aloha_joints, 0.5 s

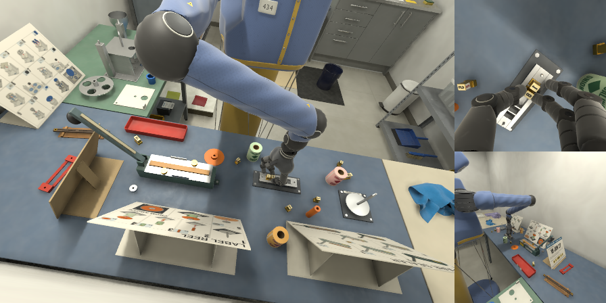R joints 92 11 -118 109 -65 -8 -20, 598 57 51, 1 -2 -100, -90 -45 0, 21, tips 0 -18 177, 15 39 178, -15 12 177. Torso joints 850. Base. Camera 1020 -214 825, -57 8 -82, -2 99 11
[1.600, 0.198, -2.054, 1.910, -1.131, -0.139, -0.353, 0.14, 0.000, -0.018, 0.177, 0.015, 0.039, 0.178, -0.015, 0.012, 0.177, 0.850, 0.000, 0.000, 0.000]

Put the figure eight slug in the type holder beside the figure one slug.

[1.600, 0.198, -2.055, 1.910, -1.131, -0.139, -0.354, 0.21, 0.000, -0.027, 0.177, 0.015, 0.039, 0.178, -0.015, 0.019, 0.177, 0.850, 0.000, 0.000, 0.000]
